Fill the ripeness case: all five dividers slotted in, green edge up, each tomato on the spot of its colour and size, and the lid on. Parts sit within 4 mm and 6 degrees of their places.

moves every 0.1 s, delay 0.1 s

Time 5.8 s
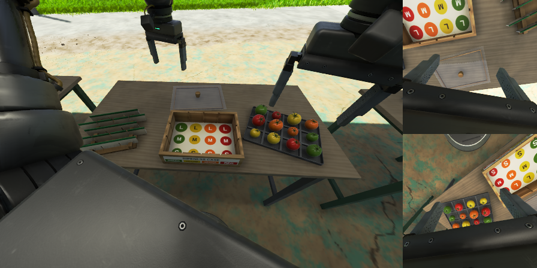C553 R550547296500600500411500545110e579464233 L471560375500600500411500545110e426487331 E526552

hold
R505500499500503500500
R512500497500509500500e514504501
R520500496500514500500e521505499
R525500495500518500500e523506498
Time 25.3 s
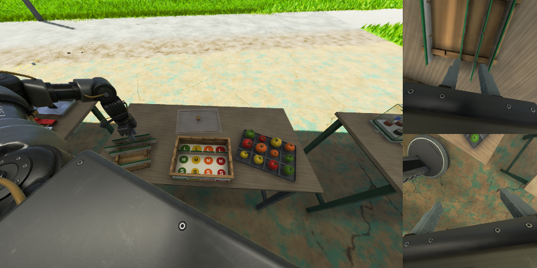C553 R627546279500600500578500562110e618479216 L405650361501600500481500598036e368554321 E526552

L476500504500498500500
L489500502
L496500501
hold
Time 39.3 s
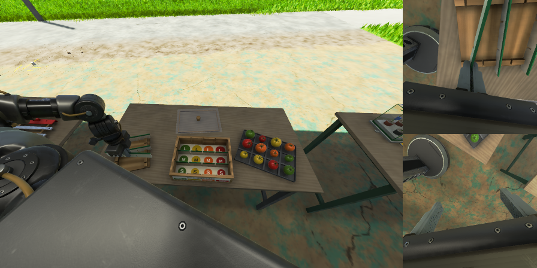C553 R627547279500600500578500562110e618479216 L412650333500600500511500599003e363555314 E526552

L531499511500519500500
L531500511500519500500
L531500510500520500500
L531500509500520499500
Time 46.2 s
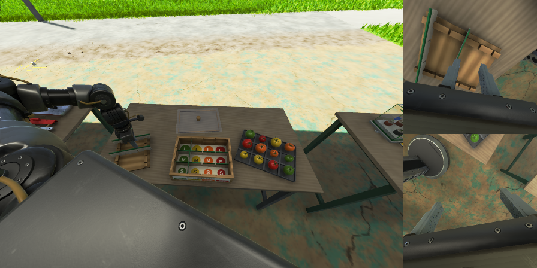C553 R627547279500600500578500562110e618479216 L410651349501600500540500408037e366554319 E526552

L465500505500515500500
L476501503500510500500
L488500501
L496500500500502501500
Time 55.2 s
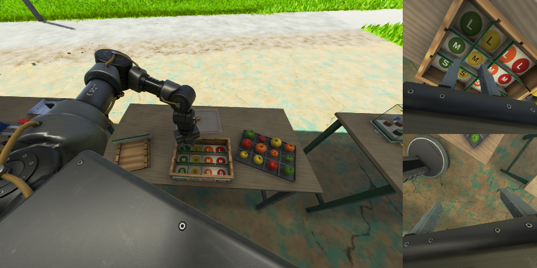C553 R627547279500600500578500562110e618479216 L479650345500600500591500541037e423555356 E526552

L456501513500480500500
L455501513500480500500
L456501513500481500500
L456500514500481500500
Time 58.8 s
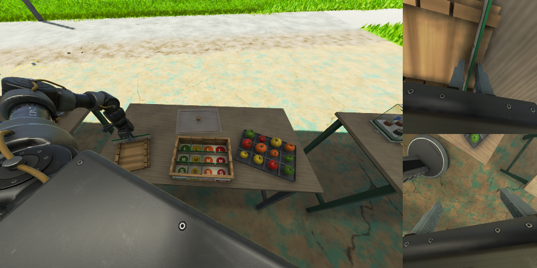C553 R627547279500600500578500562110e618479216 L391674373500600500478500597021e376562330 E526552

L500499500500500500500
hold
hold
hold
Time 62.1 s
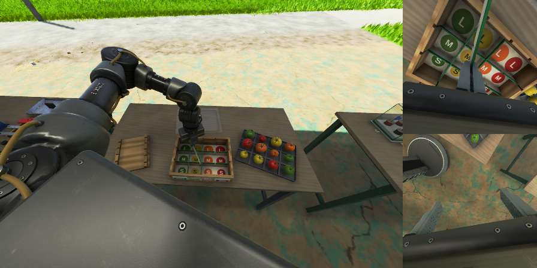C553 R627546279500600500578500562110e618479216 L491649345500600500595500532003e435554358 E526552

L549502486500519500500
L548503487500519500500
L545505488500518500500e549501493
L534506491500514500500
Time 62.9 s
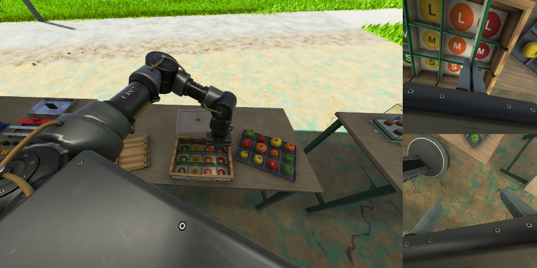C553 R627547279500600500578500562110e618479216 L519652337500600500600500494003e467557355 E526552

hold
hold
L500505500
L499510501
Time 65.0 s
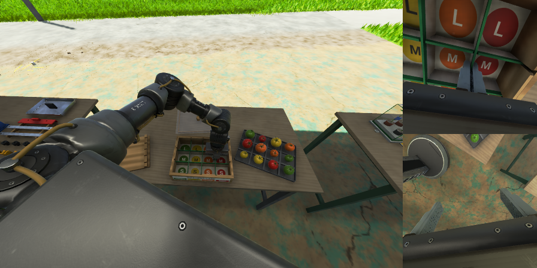C553 R627547279500600500578500562110e618479216 L519673337500600500600500494012e469572352 E526552

hold
hold
hold
hold
L500491500
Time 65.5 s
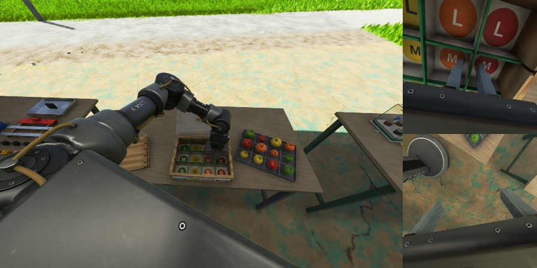C553 R627547279500600500578500562110e618479216 L519673337500600500600500494027e470572352 E526552

L500481500
L500468500e498476505
L499460499e496469506
L498451501e494464506
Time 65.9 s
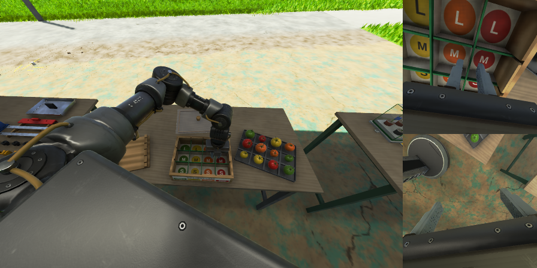C553 R627547279500600500578500562110e618479216 L519662337500600500600500494027e468564354 E526552

L495447502500500500500e490463506
L485447507e479459507
L474452511e472452505
L463459516e461457504
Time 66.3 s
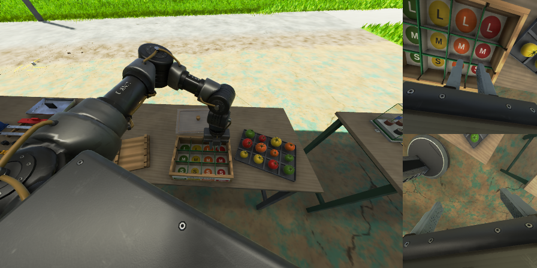C553 R627546279500600500578500562110e618479216 L515643339500600501600500494027e464552356 E526552

L456465518e451467503
L453469520e445476501
L453470521e446477497
L452471521e448471492
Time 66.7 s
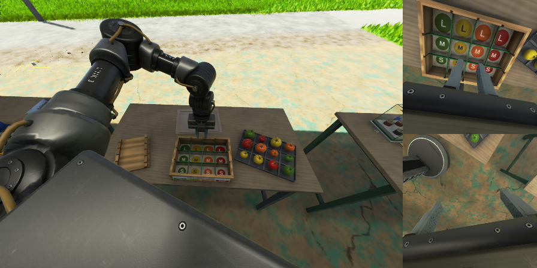C553 R627547279500600500578500562110e618479216 L498630347500600500600500494027e446538357 E526552

L453470520e450470488
L453470520e450476486
L454471520e451485485
L455472520e455486483
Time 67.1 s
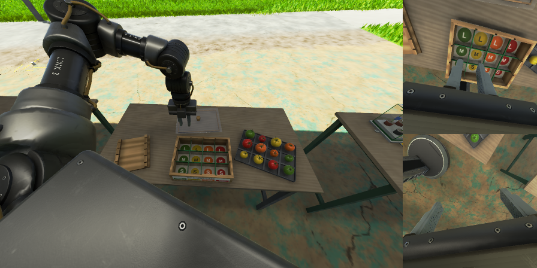C553 R627547279500600500578500562110e618479216 L476616356500600500600500494027e419526352 E526552

L458474518e462481481
L468479514e473483484
L480486509e484490490
L491493504
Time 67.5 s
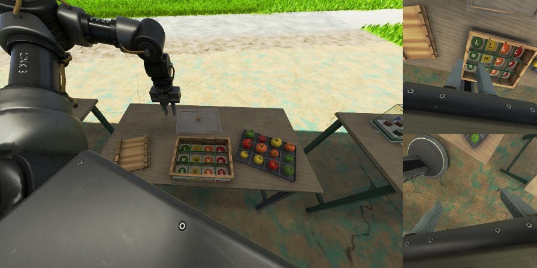C553 R627546279500600500578500562110e619479216 L464608362501600500600499494027e409521346 E526552

hold
hold
hold
L499501500
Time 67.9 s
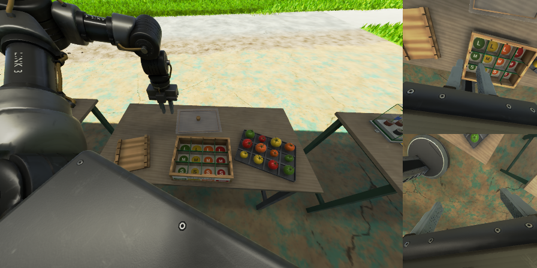C553 R627547279500600500578500562110e618479216 L462607362500600500600500494027e407520345 E526552

B500500503
B501500512
B503500526
R499500502 L499500501 B504500540
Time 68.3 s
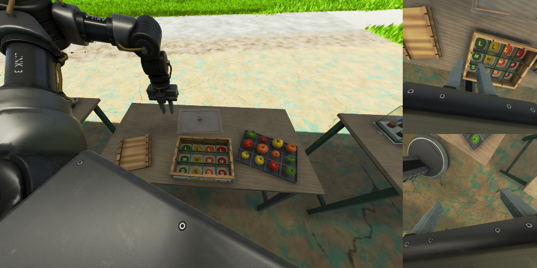C553 R627547279500600500578500562110e618479215 L462607363500600500600500494027e408520346 E526552

B505500553
R497499503 L497501501 B506500562
B508500569
L498500499 B508500573
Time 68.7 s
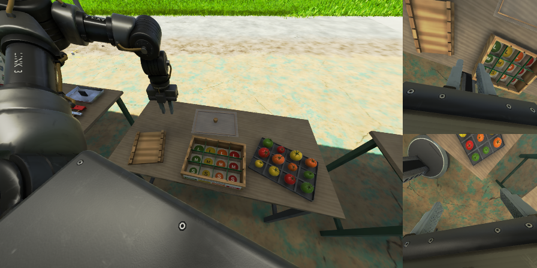C553 R627547279500600500578500562110e618479213 L462607362500600500600500494027e410520347 E526552

R500500500 B508501575
B507501576
B507501573
B507501567
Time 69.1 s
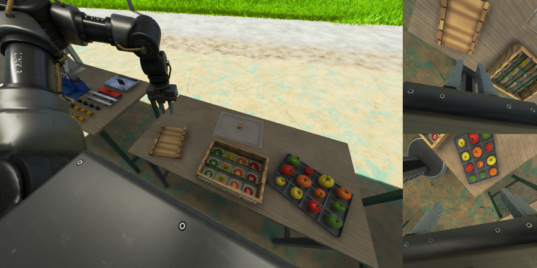C553 R627547279500600500578500562110e618479213 L462607362500600500600500494027e409520347 E526552

B506500559
B505500548
L502499499 B504500536
R502500497 B503500522
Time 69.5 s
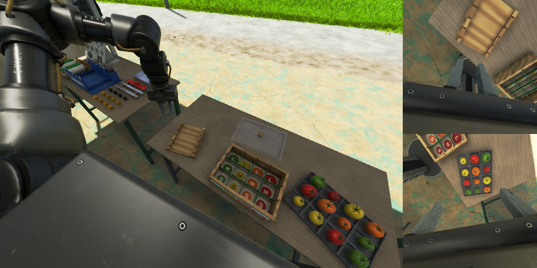C553 R627546279500600500578500562110e618479217 L462607362500600500600500494027e407520344 E526552

B501500510
R502500497 L502499500
hold
hold
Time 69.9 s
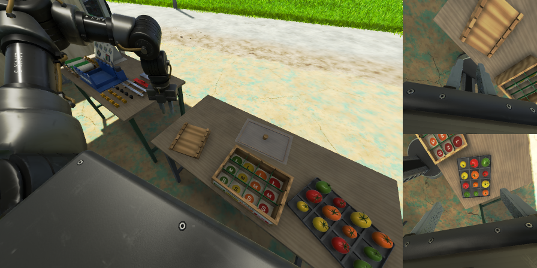C553 R627547279500600500578500562110e618479216 L462607363500600500600500494027e407520345 E526552

hold
hold
E498500
E483502
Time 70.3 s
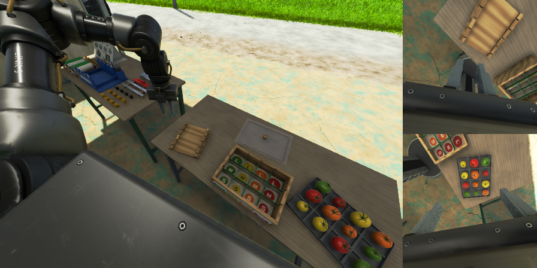C553 R627547279500600500578500562110e618479216 L462607362500600500600500494027e407520345 E526552

E454506
E419511
E389516
E370519
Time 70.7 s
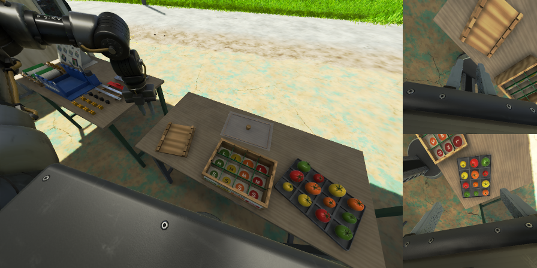C554 R614546305500600500563500577110e618478242 L435606352500600500599500515027e384520323 E514554

E365519
E374518
E399514
E435509
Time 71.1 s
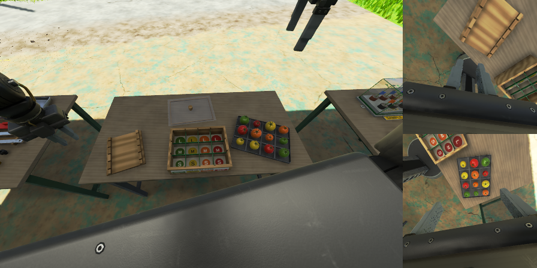C559 R556544356500600500513500599110e593477305 L380605301500600500576500565027e352518250 E482558

hold
hold
hold
hold
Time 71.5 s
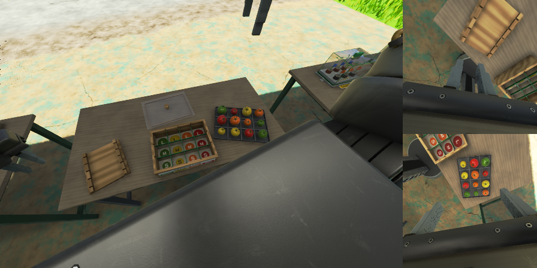C560 R535544364500600500496500600110e580476320 L370604281500600500564500577027e351518226 E473559

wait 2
R500508501500502500500
R500518504500504500466
R500533507500506500500
R501544510500509500500
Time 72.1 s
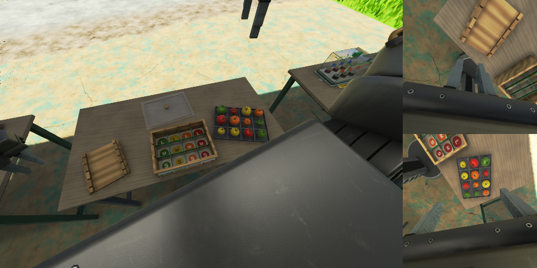C560 R535549366500600500500500600105e582480324 L370604281500600500564500577027e351518226 E472559

R500552512500511500500
R500554512500511500500
R500555512500511500500e504528523
R499555512500511501500
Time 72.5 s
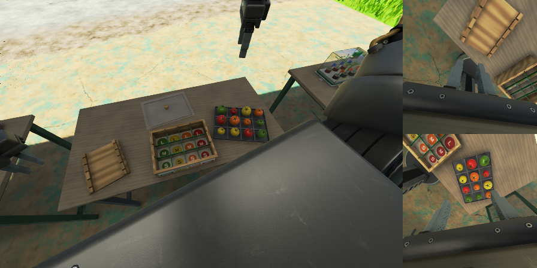C560 R534567369501600500512500599076e583489332 L370604281500600500564500577027e351518225 E472559

R499555513500511501500e503536526
R500555513501511500500e502540526
R500555514501512500500e501543525
R500554515500512500500e498540521
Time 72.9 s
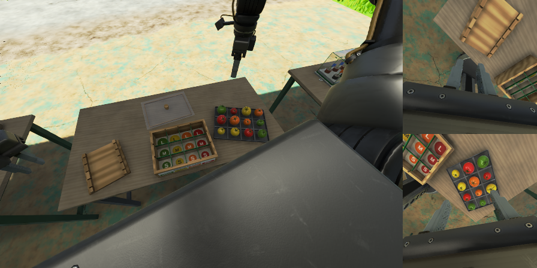C560 R535589375500600500528500596076e584503342 L370604281500600500564500577027e351518226 E472559

R500554515500511501500e497541520
R499554515501511500500e496541518
R499554515501511500500e495545517
R500554516500511500500e493544514
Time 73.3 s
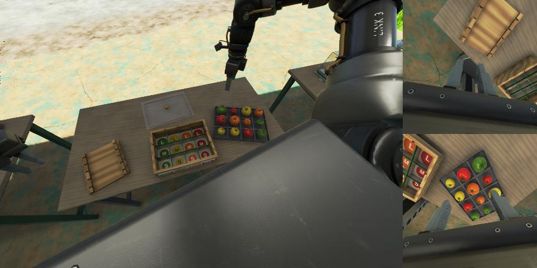C560 R534614381501600500545500589076e582524352 L370605281500600500564500577027e351518226 E472559

R500554518500512501500
R499553519501512501500
R499550519501511500500
R499546517501509500500
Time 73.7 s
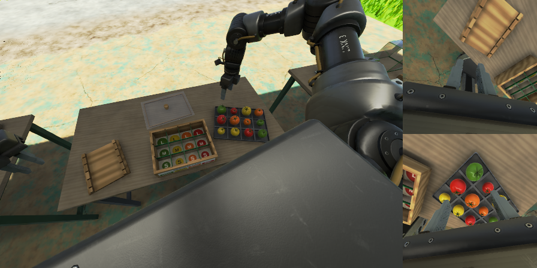C560 R534636388500600500559500581076e576539356 L370604281500600500564500577027e351517225 E472559

R499534514501507500500
R499522510501505500500
R500510505
R500503501
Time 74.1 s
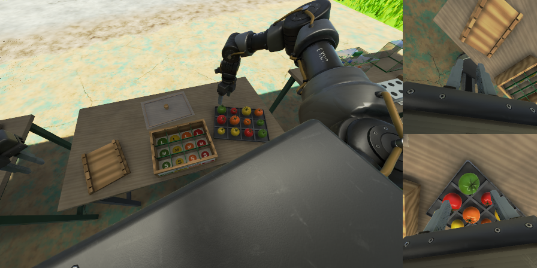C560 R534649394501600500566500575076e572546358 L370604281500600500564500577027e351517225 E472559

hold
hold
hold
R499507500
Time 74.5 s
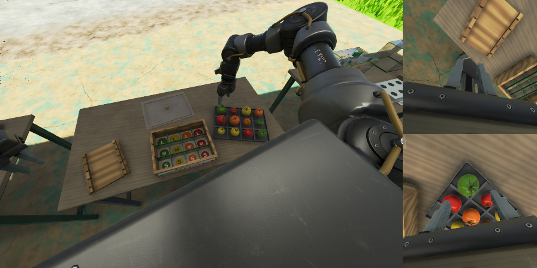C560 R534649394500600500566500575076e572546358 L370604281500600500564500577027e351517226 E472559

R499516499
R499525497
R499530498500500501500
R499532498
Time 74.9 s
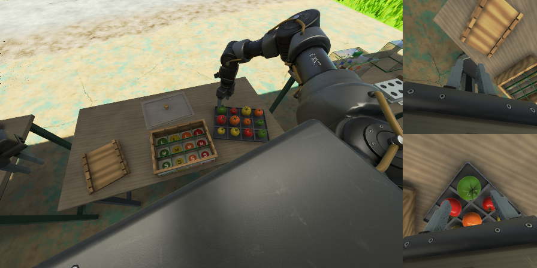C560 R534658393500600500566500575076e570552358 L370604281500600500564500577027e351517225 E472559

R500530499
R500525500e495521499
R500518500
R500510499500500500500
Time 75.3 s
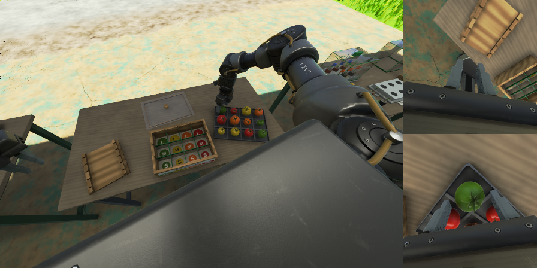C560 R534667393500600500566500575076e568559358 L370604281500600500564500577027e351518225 E472559

hold
R500500500
R500500500500500500477
hold
R500500500
